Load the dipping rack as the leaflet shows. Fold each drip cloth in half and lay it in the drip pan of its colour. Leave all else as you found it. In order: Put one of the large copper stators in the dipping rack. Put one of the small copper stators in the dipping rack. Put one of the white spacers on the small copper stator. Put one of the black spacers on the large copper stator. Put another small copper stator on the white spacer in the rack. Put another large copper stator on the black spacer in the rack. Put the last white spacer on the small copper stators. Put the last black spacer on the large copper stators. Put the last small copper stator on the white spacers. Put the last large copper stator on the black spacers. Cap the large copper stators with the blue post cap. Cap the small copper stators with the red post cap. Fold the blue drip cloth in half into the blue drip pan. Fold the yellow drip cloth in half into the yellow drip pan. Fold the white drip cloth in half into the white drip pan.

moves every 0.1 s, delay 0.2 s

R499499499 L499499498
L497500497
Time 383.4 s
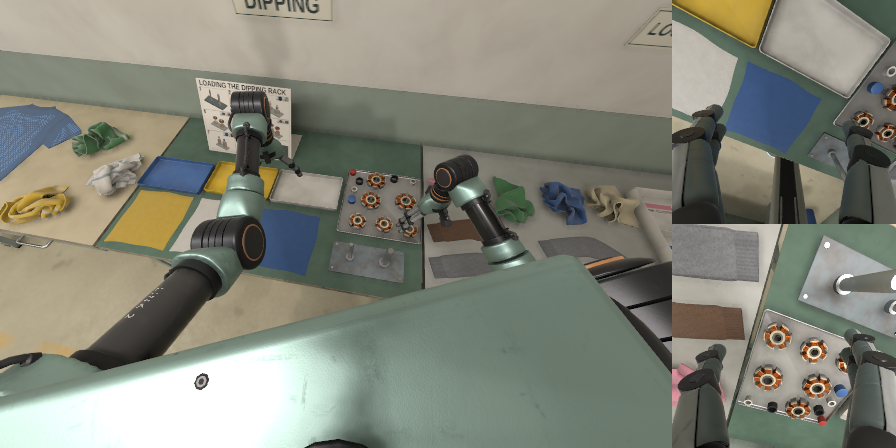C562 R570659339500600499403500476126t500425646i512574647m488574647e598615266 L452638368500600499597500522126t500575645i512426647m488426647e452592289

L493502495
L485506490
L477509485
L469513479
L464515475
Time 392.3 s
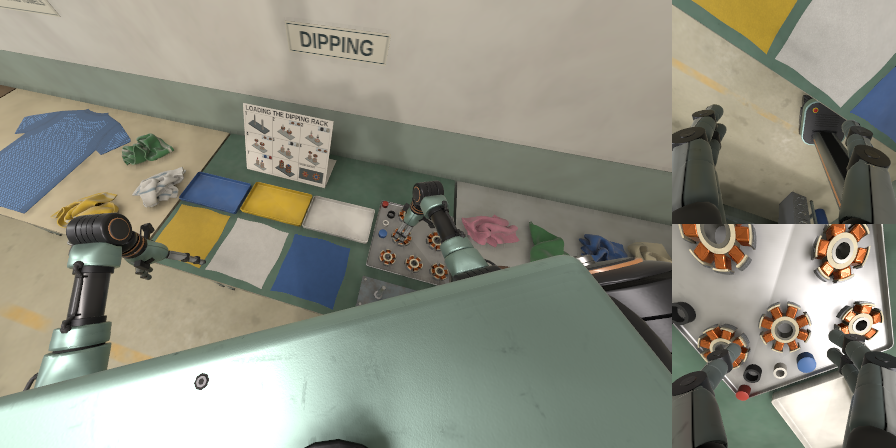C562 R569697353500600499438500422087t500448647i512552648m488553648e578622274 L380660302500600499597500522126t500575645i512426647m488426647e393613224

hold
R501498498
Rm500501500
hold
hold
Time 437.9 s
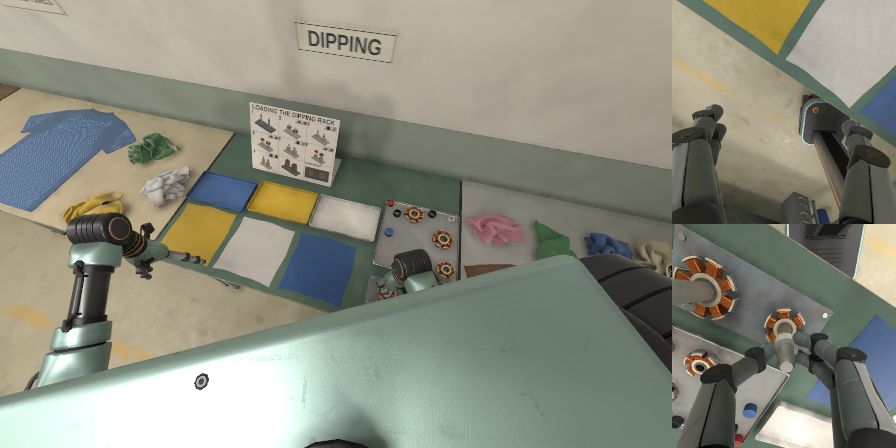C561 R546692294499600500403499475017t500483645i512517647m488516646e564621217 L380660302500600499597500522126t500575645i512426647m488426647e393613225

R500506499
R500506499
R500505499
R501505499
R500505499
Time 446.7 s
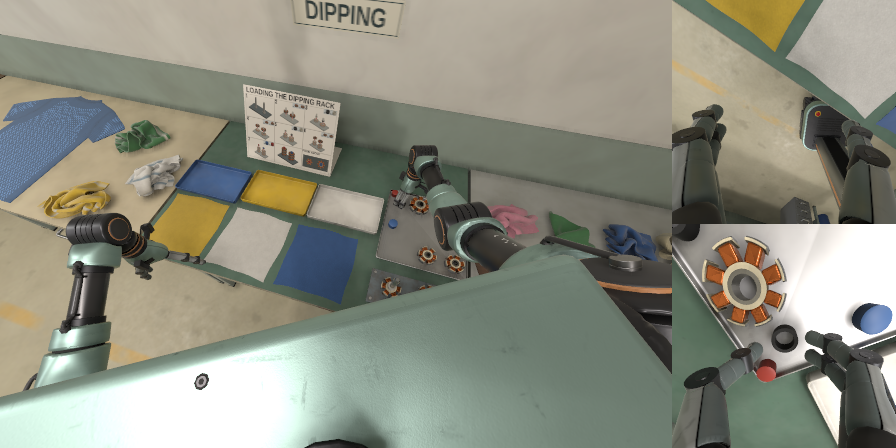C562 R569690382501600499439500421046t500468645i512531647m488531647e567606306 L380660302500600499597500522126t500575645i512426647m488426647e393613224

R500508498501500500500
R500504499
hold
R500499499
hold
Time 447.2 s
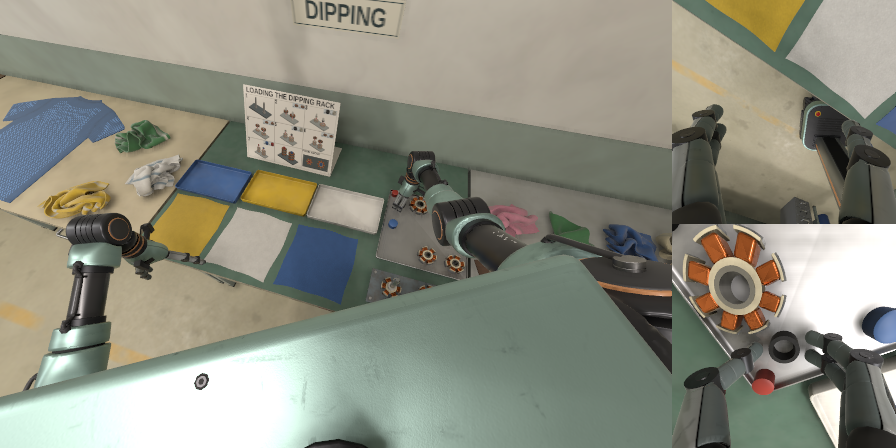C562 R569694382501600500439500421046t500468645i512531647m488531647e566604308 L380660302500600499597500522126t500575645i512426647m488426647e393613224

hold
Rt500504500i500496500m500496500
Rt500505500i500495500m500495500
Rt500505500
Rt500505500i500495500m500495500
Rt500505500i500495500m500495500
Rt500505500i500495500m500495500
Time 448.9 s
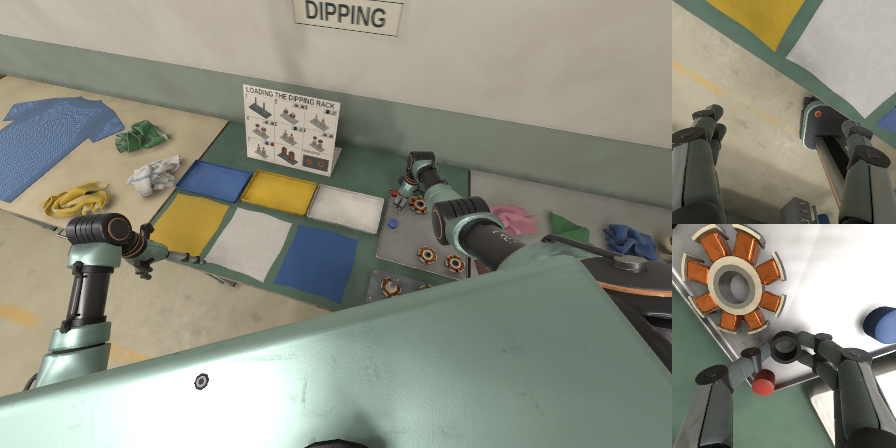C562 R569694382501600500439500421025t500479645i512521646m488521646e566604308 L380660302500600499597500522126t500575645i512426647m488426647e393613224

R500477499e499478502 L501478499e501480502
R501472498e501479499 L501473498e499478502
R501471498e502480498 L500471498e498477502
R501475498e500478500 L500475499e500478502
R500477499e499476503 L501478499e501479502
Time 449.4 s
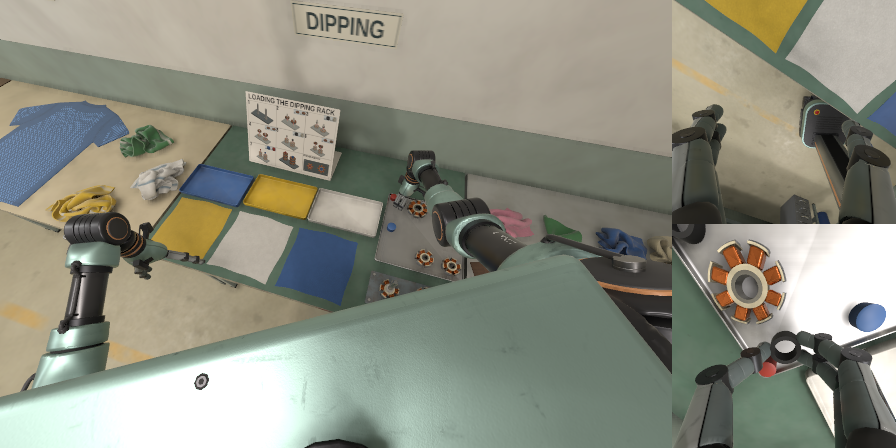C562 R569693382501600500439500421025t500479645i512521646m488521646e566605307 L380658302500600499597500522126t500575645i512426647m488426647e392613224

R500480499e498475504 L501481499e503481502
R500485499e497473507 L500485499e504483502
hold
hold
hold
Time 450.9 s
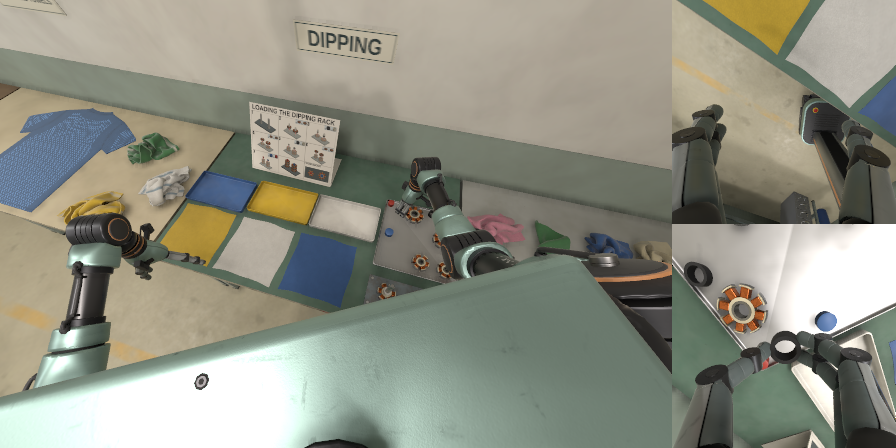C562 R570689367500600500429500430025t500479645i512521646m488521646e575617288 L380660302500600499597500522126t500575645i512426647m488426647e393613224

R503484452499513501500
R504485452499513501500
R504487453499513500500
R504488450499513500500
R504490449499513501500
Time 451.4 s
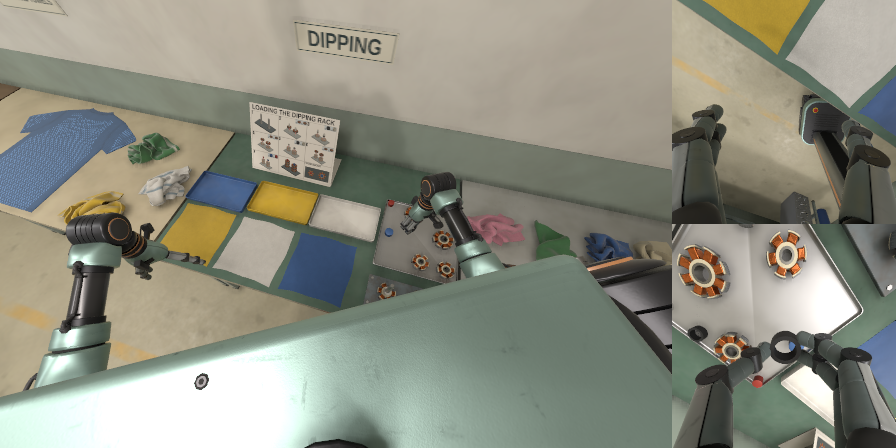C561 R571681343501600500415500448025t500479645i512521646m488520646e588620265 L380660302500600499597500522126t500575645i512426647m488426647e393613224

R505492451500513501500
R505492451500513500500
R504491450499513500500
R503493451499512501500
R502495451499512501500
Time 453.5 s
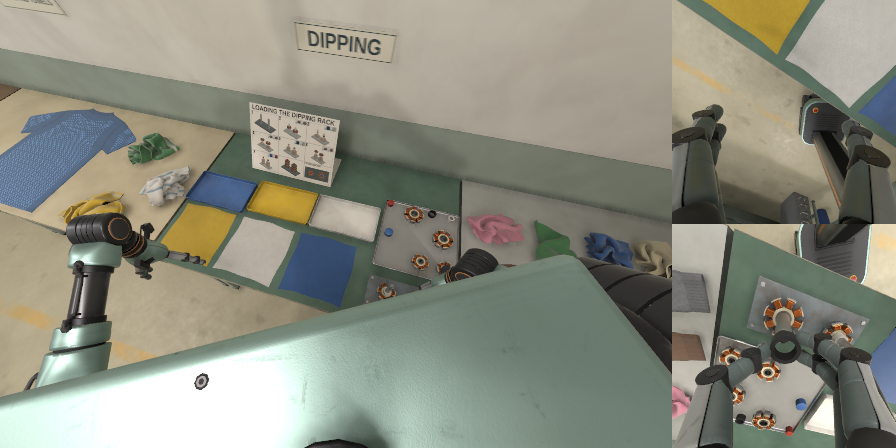C561 R575678285500600499401500488025t500479645i512521646m488520646e622588230 L380660302500600499597500522126t500575645i512426647m488426647e393613225

hold
hold
hold
hold
R500501499
R500502499
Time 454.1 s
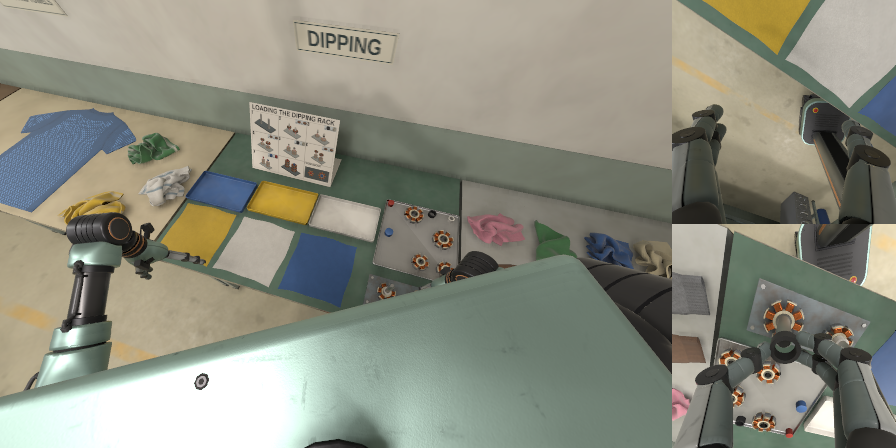C561 R575678285500600499401500488025t500479645i512521646m488520646e622588229 L380660302500600499597500522126t500575645i512426647m488426647e393613225

R501503499
R501503499
R501503499
R501503499501501500500
R501503499
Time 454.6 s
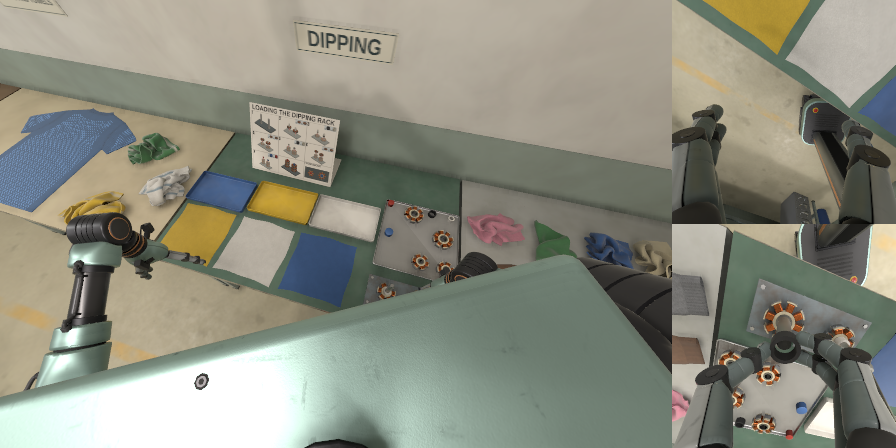C561 R576680285500600499401500488025t500479645i512521646m488520646e621590228 L380660302500600499597500522126t500575645i512426647m488426647e393613225

R500504499500500500500
R499504499
R499504499
R500505499
R500505499
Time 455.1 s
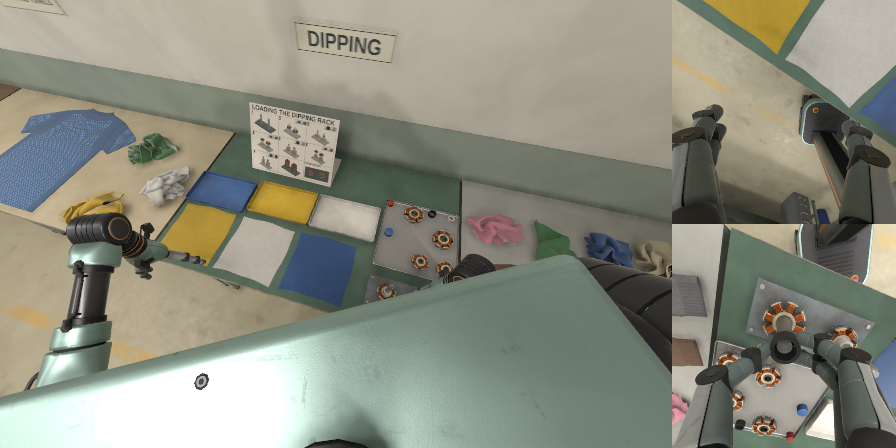C561 R576682285500600499401500488025t500479645i512521646m488520646e618592226 L380660302500600499597500522126t500575645i512426647m488426647e393613225

R500505498
R500505498
R500506498
R500506499
R500506499
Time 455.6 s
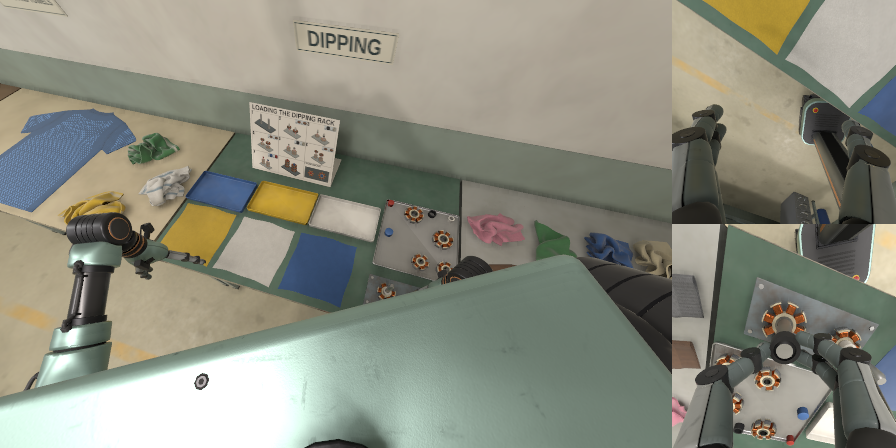C561 R576685285500600499401500488025t500478645i512521646m488520646e615595223 L380660302500600499597500522126t500575645i512426647m488426647e393613225

R500506499
R500505499
R499505499
R499505499
R500506499
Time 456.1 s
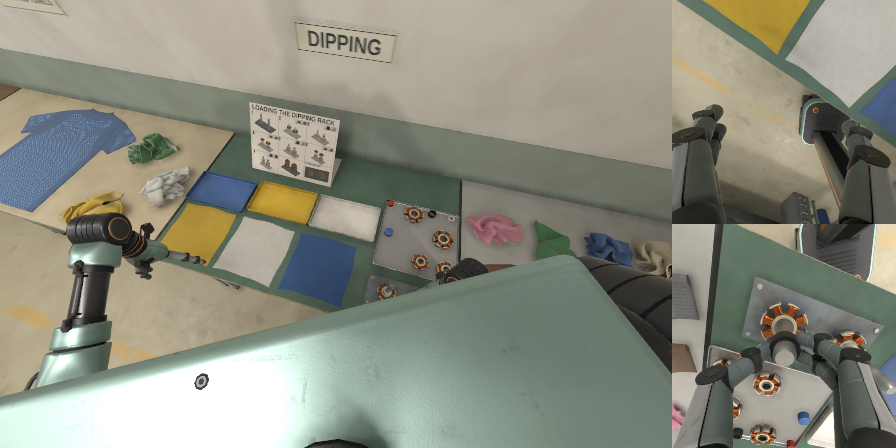C561 R576688285500600499401500488025t500478645i512521646m488520646e612598222 L380660302500600499597500522126t500575645i512426647m488426647e393613225

R500506499
R500505499
R500505498
R500505498
R500506499
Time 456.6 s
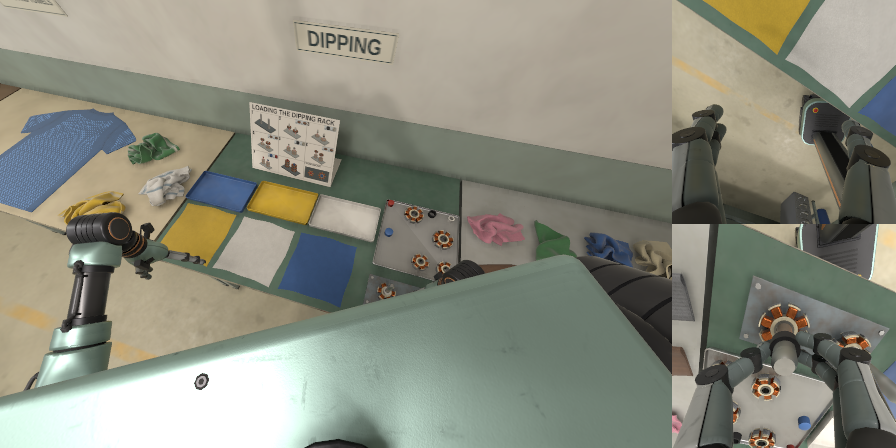C561 R576691285500600499401500488025t500478645i512520646m488520646e609601220 L380660302500600499597500522126t500575645i512426647m488426647e393613225

R500506499
R500506499
R500505499
R500505499
R500505499
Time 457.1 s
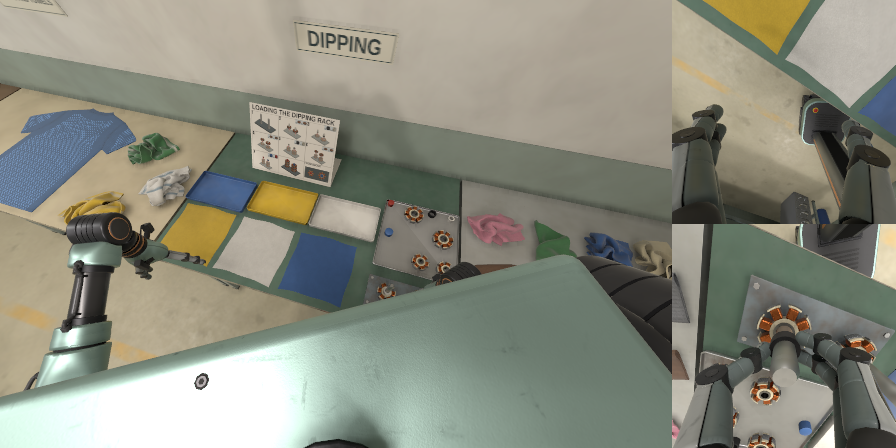C561 R576695285500600499401500488025t500478645i512520646m488520646e606603220 L380660302500600499597500522126t500575645i512426647m488426647e393613225

R501506498m500492497
R500506498
R500505499
R500505499
R500505498
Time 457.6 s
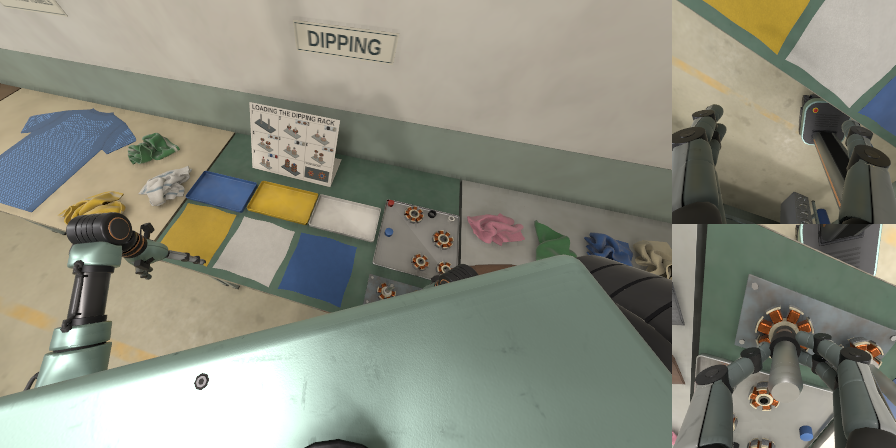C561 R576698285500600499401500488024t500478645i512520646m488520646e604605219 L380660302500600499597500522126t500575645i512426647m488426647e393613225

R500505498
R500505499
R500506499
R500506499
R500505499
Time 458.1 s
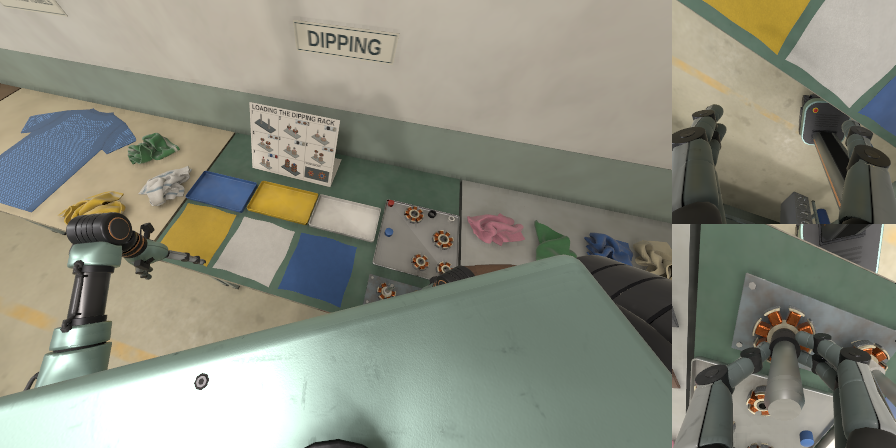C561 R576701285500600499401500488024t500478645i512520646m488520646e601606219 L380660302500600499597500522126t500575645i512426647m488426647e393613225

R500505499
R501506499
R501506499
R500499499
hold
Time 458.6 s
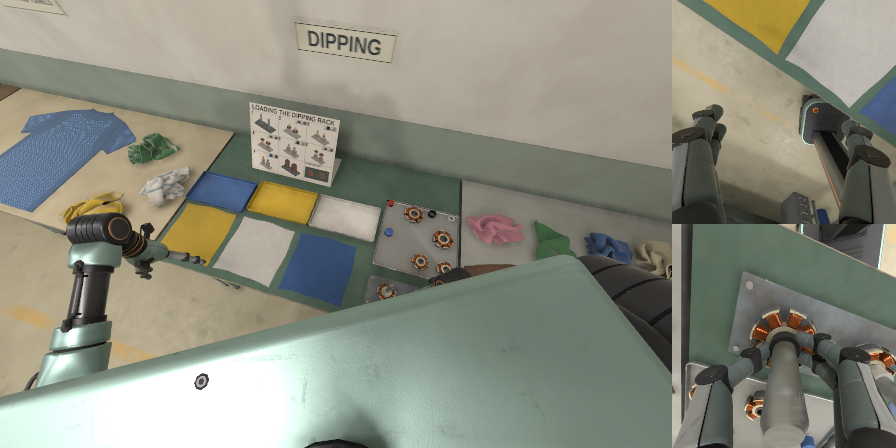C561 R576703285500600499401500488024t500478645i512520646m488520646e600608219 L380660302500600499597500522126t500575645i512426647m488426647e393613225

hold
R501500499
hold
hold
Rt500507498i500496499m500496499
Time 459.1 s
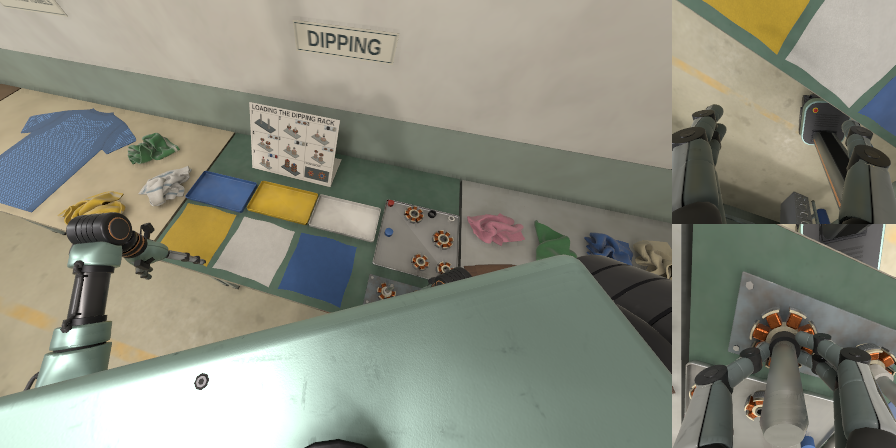C561 R576703285500600499401500488025t500478645i512520646m488520646e600607219 L380660302500600499597500522126t500575645i512426647m488426647e393613225

Rt500501500i500499500m500499500
Rt500499500i500501500m500501500
Rt500497500i500502500m500502500
Rt500496500i500504500m500504500
Rt500494500i500507500m500507500
Rt500489500i500511500m500511500
Rt500488500m500510500
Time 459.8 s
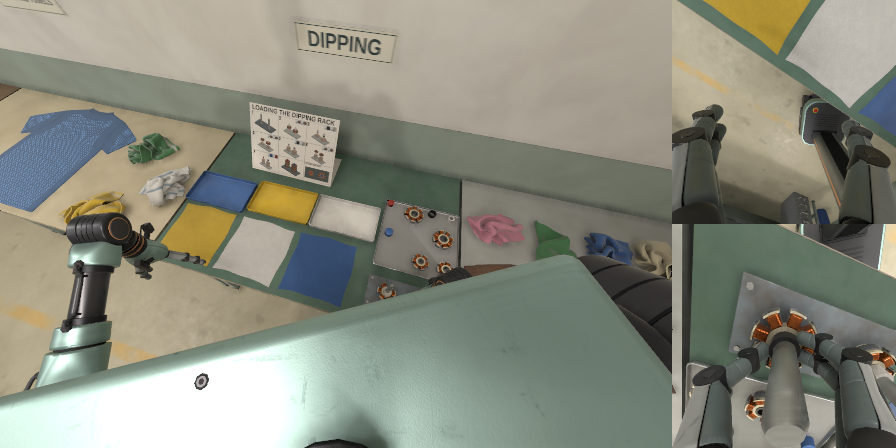C561 R576703285500600499401500488031t500475645i512523646m488523646e600607219 L380660302500600499597500522126t500575645i512426647m488426647e393613225

Rt500493500i500508500
Rt500498500i500505500
Rt500501500i500504500
Ri500501500
hold
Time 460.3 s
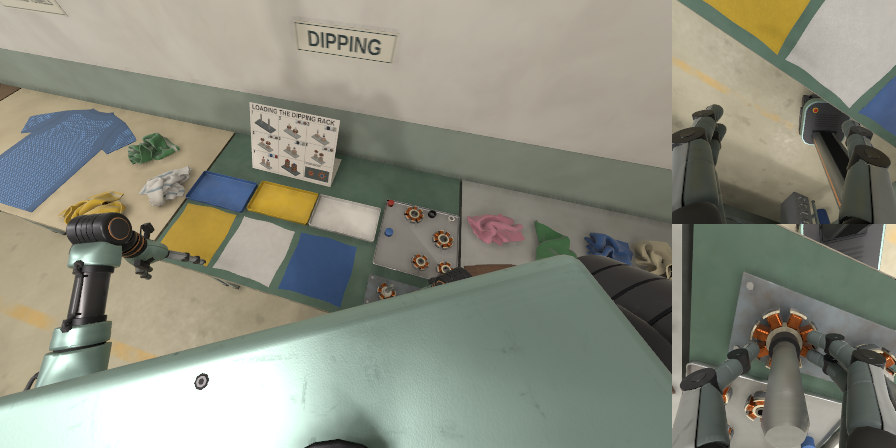C561 R576703285500600499401500488053t500464645i512534646m488534646e600607219 L380660302500600499597500522126t500575645i512426647m488426647e393613225

hold
Ri500499500
hold
R500500500
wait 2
R501496499
R501491499i500500501m500501501
R501482499
R500473499
R500463499m500499500
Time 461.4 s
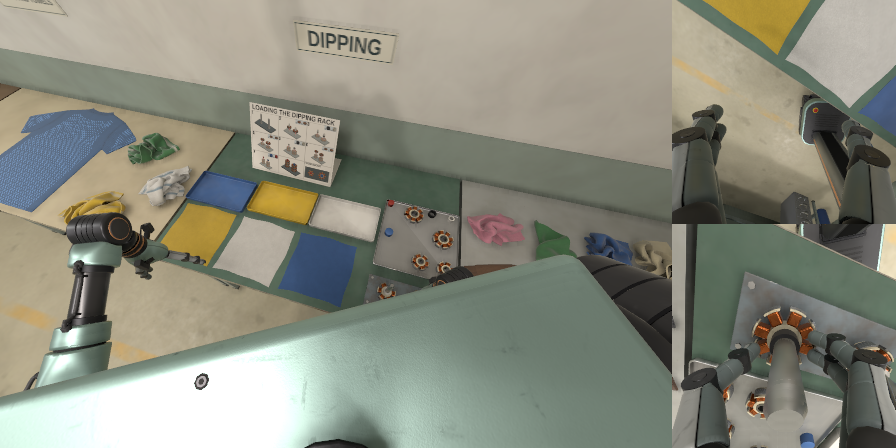C561 R576700285500600499401500488053t500465645i512534647m488535647e603605219 L380660302500600499597500522126t500575645i512426647m488426647e393613225

R501457499
R501457502
R501459505t500498500i500502500m500502500
R503470517t500496500i500504500m500504500
R505483532500499501500t500498500i500502500m500502500
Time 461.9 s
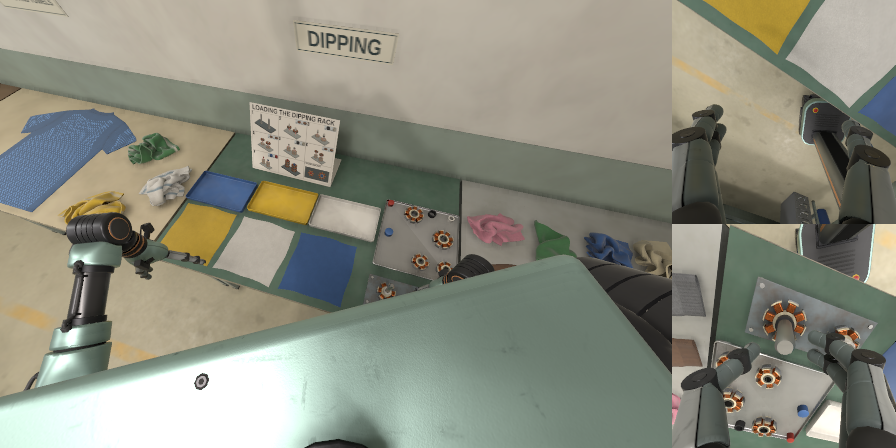C561 R576679286500600499401500488053t500464645i512534647m488534647e622589230 L380660302500600499597500522126t500575645i512426647m488426647e393613225

R507496543t500493500i500507500m500507500
R508504546500499500500t500498500i500502500m500503500
R508511545500499500500t500491500i500509500m500509500
R508516541500498500500t500498500i500502500m500502500
R507523535t500490500i500510500m500510500
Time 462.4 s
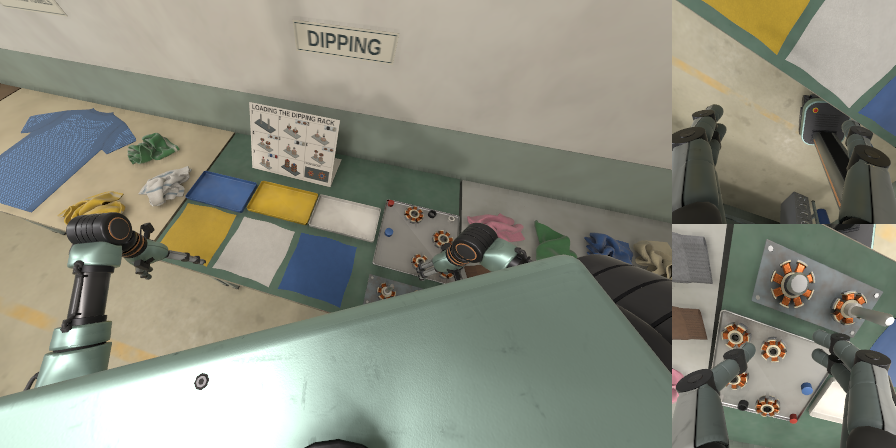C561 R579677307499600499401499487065t500458645i512540647m488540647e620595242 L380660302500600499597500522126t500575645i512426647m488426647e393613224

R506531530t500498500i500503500m500503500
R505538523501499499500t500493500i500508500m500508500
R504542519
R502538511501499500500
R501531505501499500500i500502499
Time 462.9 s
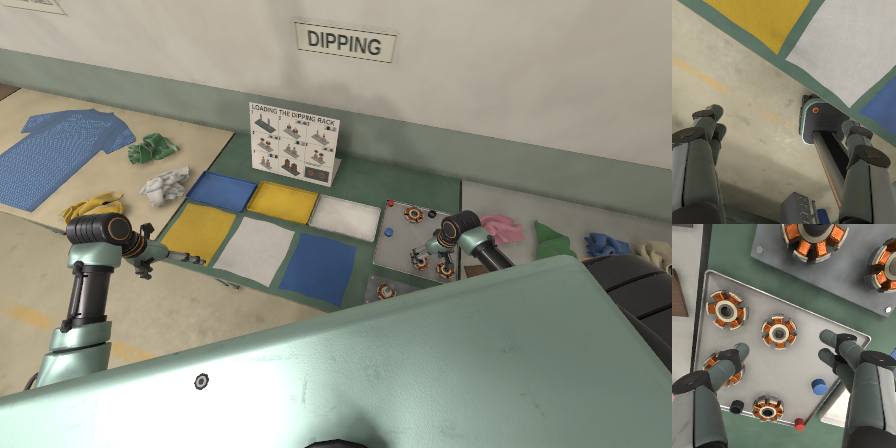C561 R582694322499600498401499485082t500450646i512549647m488549647e602614248 L380660302500600499597500522126t500575645i512426647m488426647e393613224

R500523501
R500515499
R500506499
R500502499
hold
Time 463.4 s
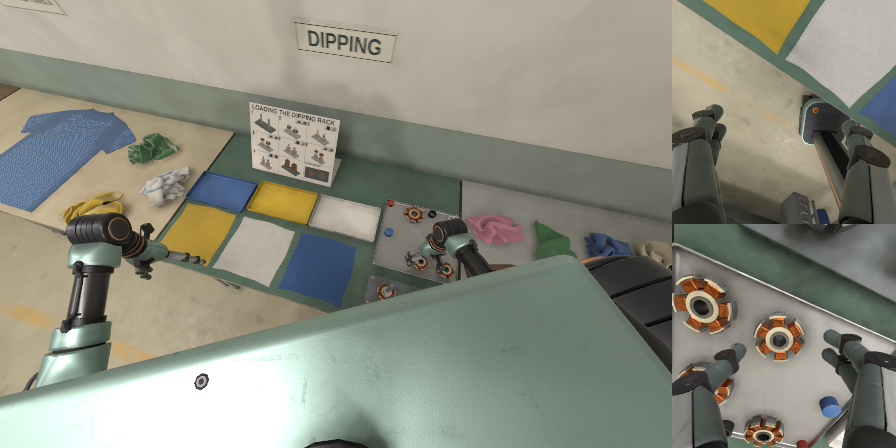C561 R583705323499600499401499484085t500448646i512551646m488551647e595619250 L380660302500600499597500522126t500575645i512426647m488426647e393613224

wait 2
R500501499
R500503499
R500507499
R501510499
R501512500
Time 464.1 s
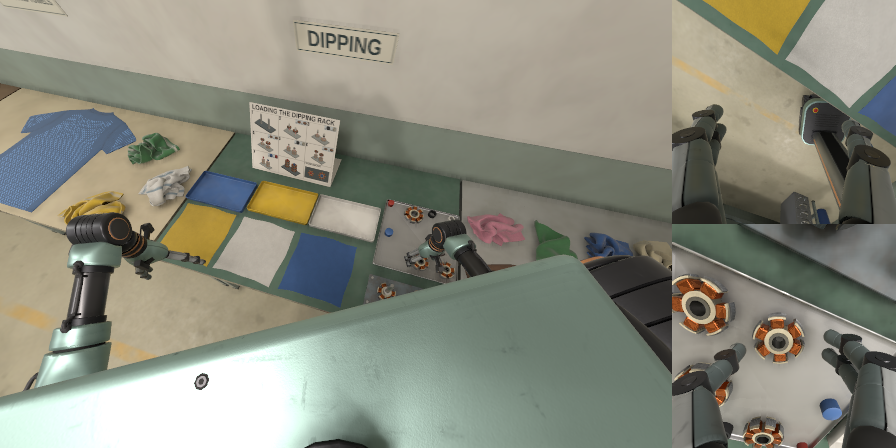C561 R582707323499600499401499484086t500448646i512551646m488551647e594619250 L380660302500600499597500522126t500575645i512426647m488426647e393613224

R500512500
R500508500
R500504499
hold
hold
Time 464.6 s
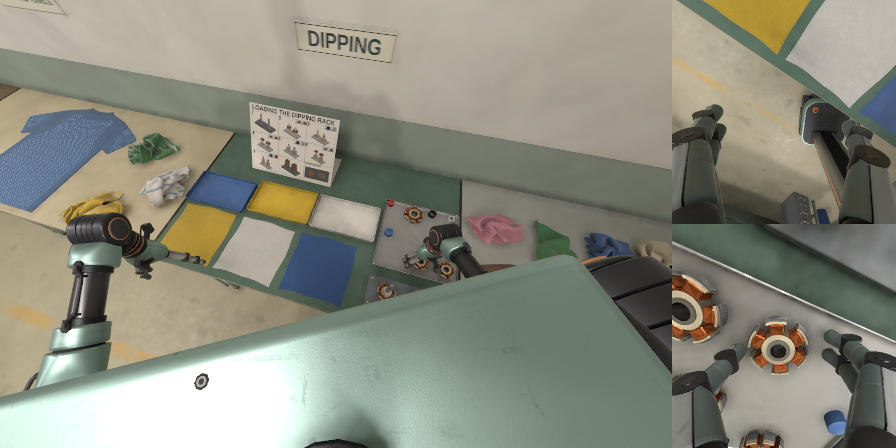C561 R583712324499600499401499484086t500448646i512551646m488551647e591621251 L380660302500600499597500522126t500575645i512426647m488426647e393613224

hold
Rt500506500i500495500m500496500
hold
Ri500494500
Rt500502500i500495500m500496500
Ri500495500m500496500
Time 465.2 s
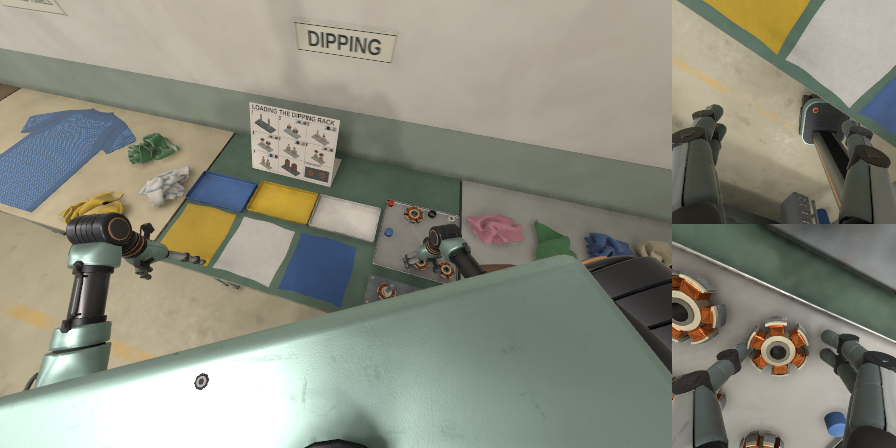C561 R582712324500600499401499484077t500453646i512547646m488548647e591621251 L380660302500600499597500522126t500575645i512426647m488426647e393613224

Ri500495500m500496500
Rt500502500i500495500m500496500
Rt500503500i500495500m500495500
Rt500504500i500495500
Rt500498500i500495500m500495500
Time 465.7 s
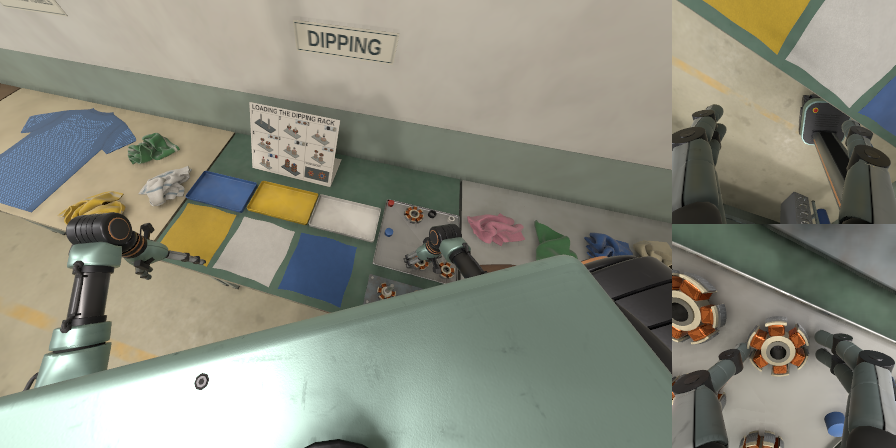C561 R582712324500600499401499484070t500454646i512540646m488542647e591621251 L380660302500600499597500522126t500575645i512426647m488426647e393613224

Ri500495500m500495500
Ri500495500m500495500
Rt500499500i500495500m500495500
Ri500501500m500495500
Ri500501500m500495500
Rm500494500
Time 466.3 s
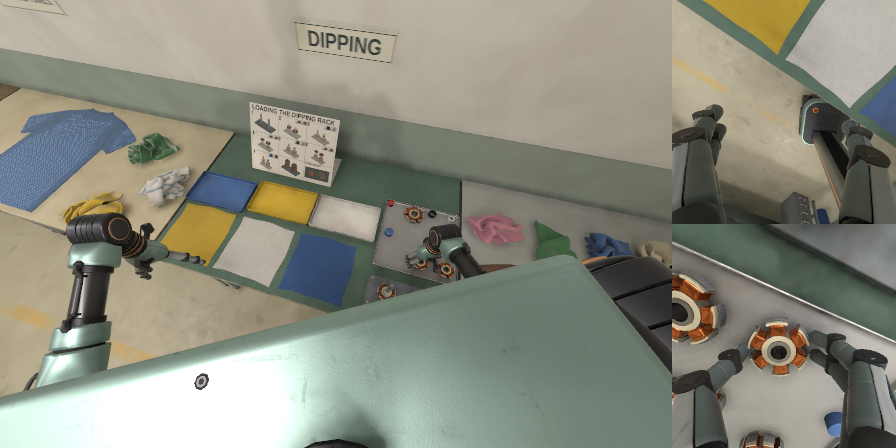C561 R582712324499600499401499484065t500453646i512534647m488535647e591621251 L380660302500600499597500522126t500575645i512426647m488426647e393613224

Rt500504500i500497500m500497499
Rt500513499i500491499m500492498
Rt500520497i500485497m500487496
Rt500521497i500485497m500485496
Rt500522496i500484496m500483496
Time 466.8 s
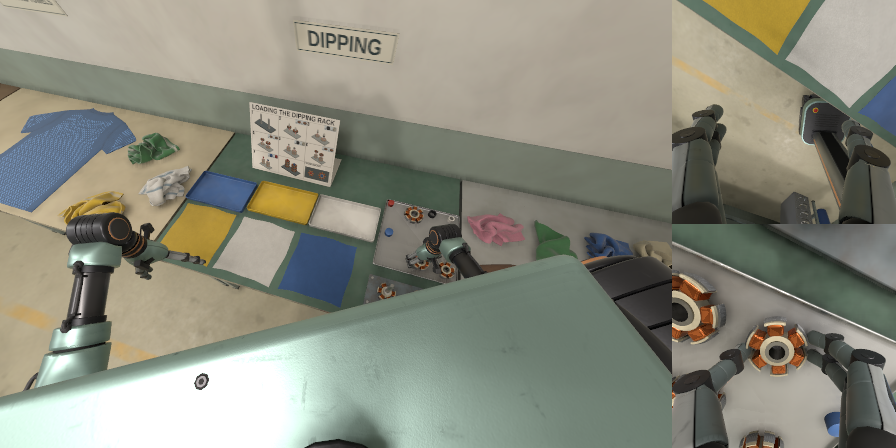C561 R582712323500600499401499484058t500457645i512532646m488532646e591621251 L380660302500600499597500522126t500575645i512426647m488426647e393613224

R500497499t500521497i500483497
R501494499
R501487499
R500478499
R498468498500499500500
R496460497
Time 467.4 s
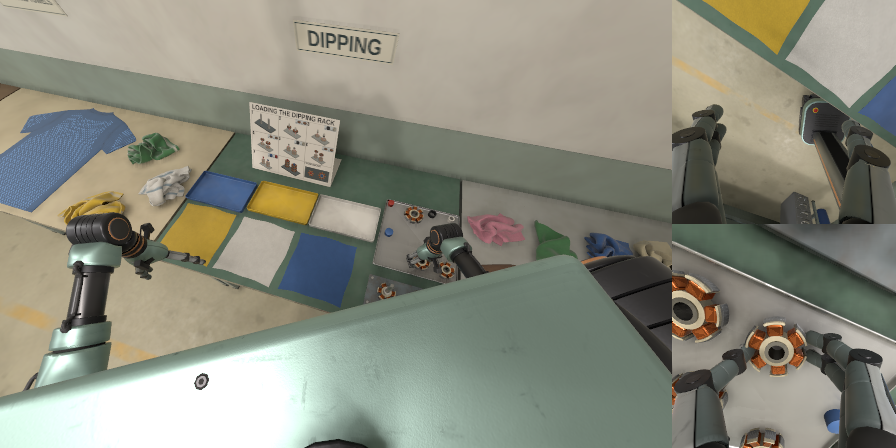C561 R582709323499600499401499484055t500458645i512530647m488531646e594619250 L380660302500600499597500522126t500575645i512426647m488426647e393613224

R490458491500498500500
R483461484
R476466478500498500500
R472468475500498500500
R470471473500498500500
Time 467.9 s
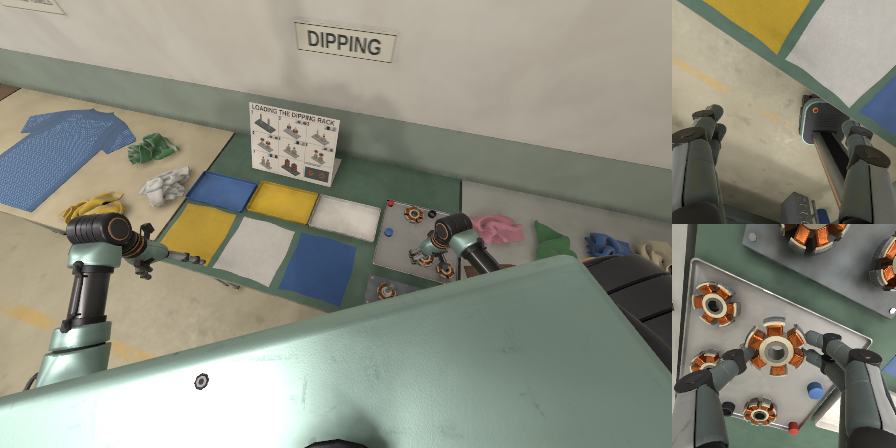C561 R577690319500600500402500481055t500458645i512530647m488531646e601614244 L380660302500600499597500522126t500575645i512426647m488426647e392613224

R471472474499498500500
R470475474499498500500
R466480474500498500500
R463487473500498500500
R463494472500498500500
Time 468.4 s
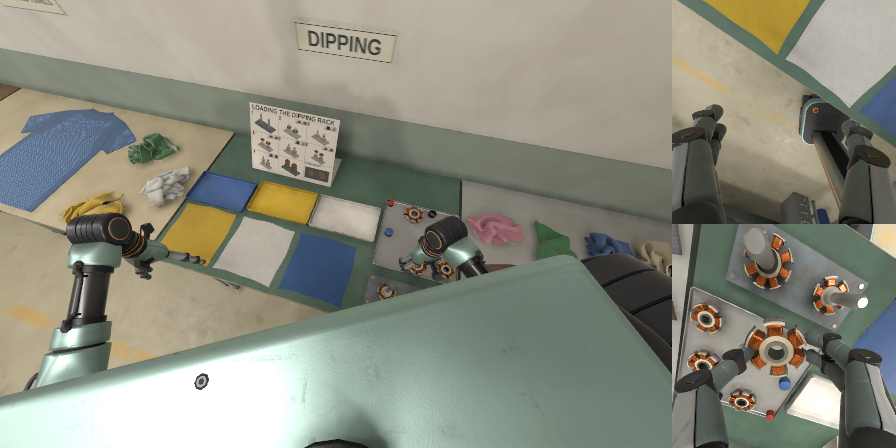C561 R562676306500600499403500478055t500458645i512530647m488530646e591618231 L380660302500600499597500522126t500575645i512426647m488426647e393613224

R467499473
R474503478
R483506486
R492508493
R499506498
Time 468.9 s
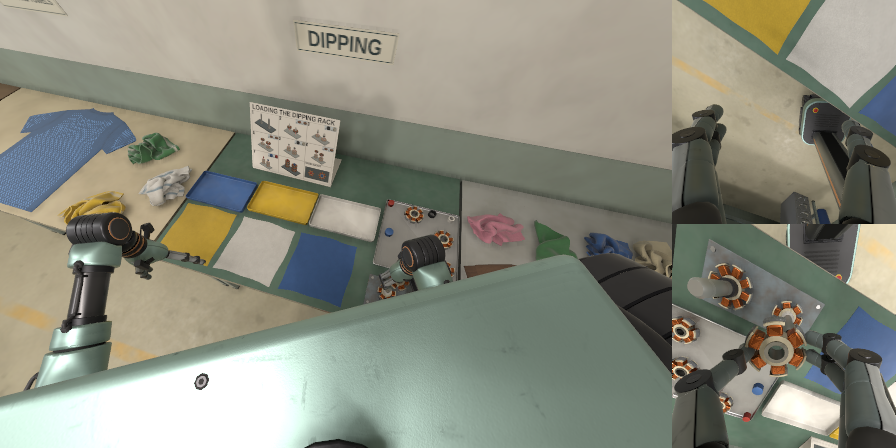C561 R545675294500600500403500476055t500458645i512530647m488530646e561620216 L380660302500600499597500522126t500575645i512426647m488426647e393613225

hold
R502500499
hold
hold
hold
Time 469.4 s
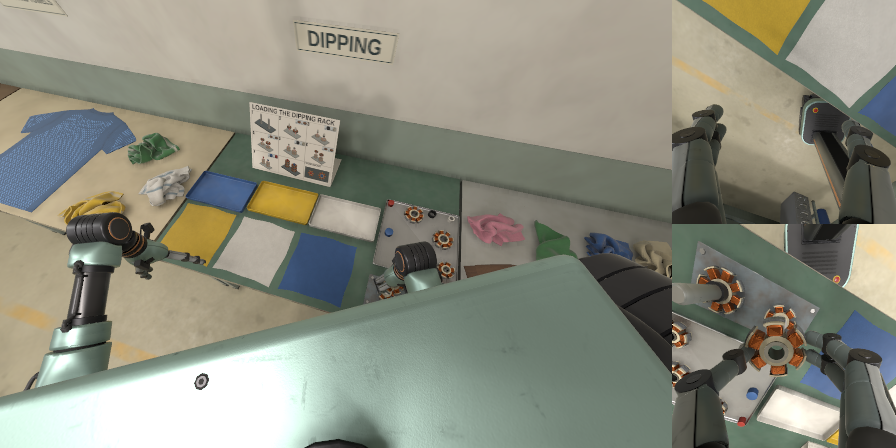C561 R544678293500600500403500476055t500459645i512530647m488530646e559620214 L380660302500600499597500522126t500575645i512426647m488426647e393613225

hold
R501500500
R500502500
R500503500
R500503500
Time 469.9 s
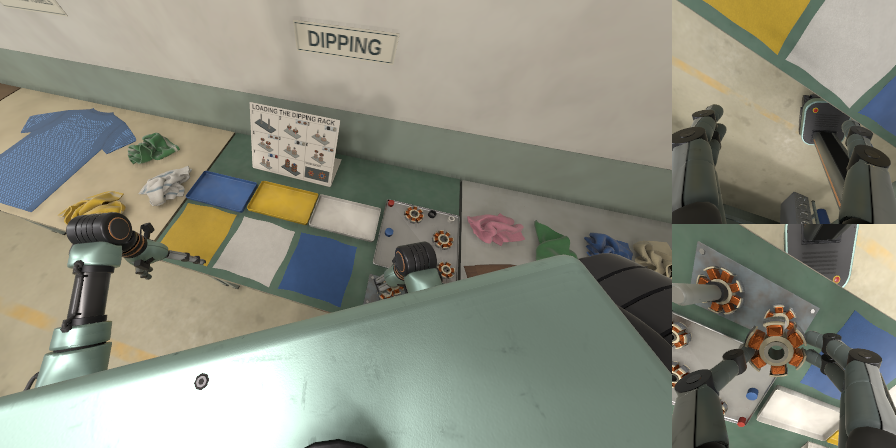C561 R544678293500600499403500476054t500459645i512530647m488530646e559620215 L380660302500600499597500522126t500575645i512426647m488426647e393613225

R501503500
R501503500
R501502499
R501503499
R501503498
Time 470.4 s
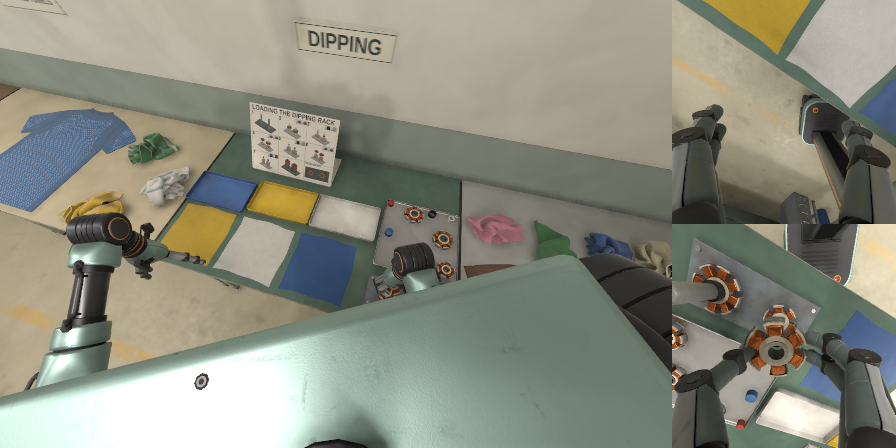C561 R544680294500600500403500475054t500459645i512530647m488530646e559620215 L380660302500600499597500522126t500575645i512426647m488426647e393613225

R500504499
R500504499
R500504499
R500505499
R500505499
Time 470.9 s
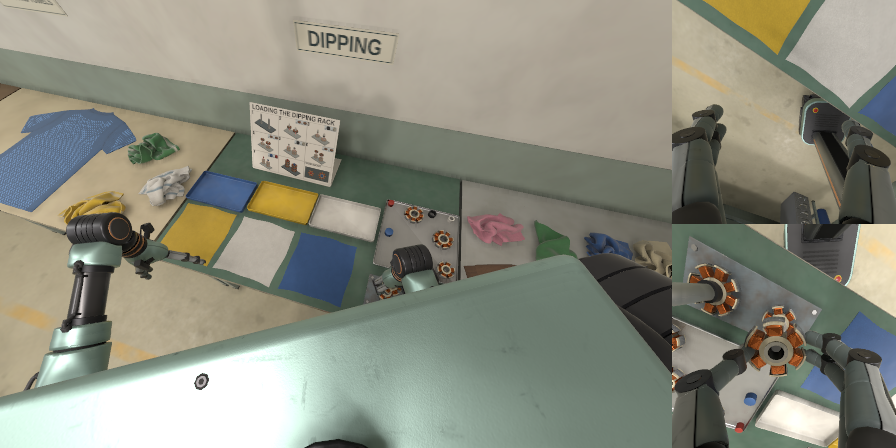C561 R544683293500600500403500476054t500459645i512530647m488530646e559620215 L380660302500600499597500522126t500575645i512426647m488426647e393613225

R500505499
R500504499
R500505499
R500505499
R500505499
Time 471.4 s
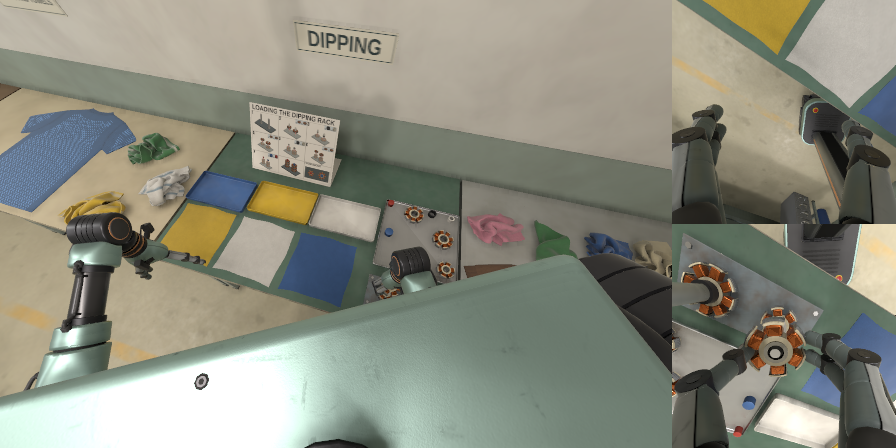C561 R543686293500600500403500476054t500458645i512530647m488530646e559620215 L380660302500600499597500522126t500575645i512426647m488426647e393613225

R500504499
R501504499
R501504499
R501505499
R501505499
